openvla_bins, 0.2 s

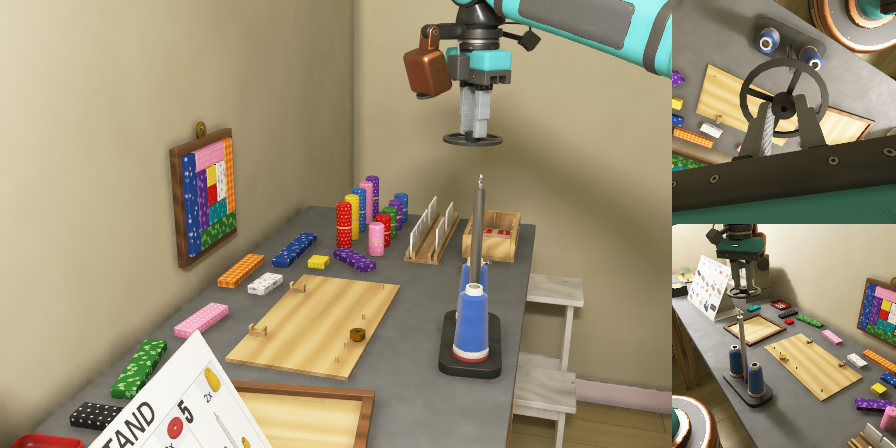R 216 -151 1107, 0 95 31, 41 28 -87, 25. Base. Camera 572, 0 -95 -31

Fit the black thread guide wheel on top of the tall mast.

132 134 124 128 129 129 39 128 128 128
